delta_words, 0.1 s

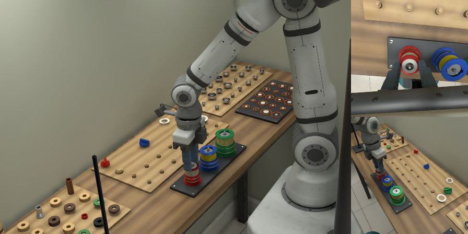R -20 920 1337, 0 100 0, 44 0 90, 34. Camera 994, -3 50 87, 100 7 0

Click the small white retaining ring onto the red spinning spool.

R up 6 tipaway 0
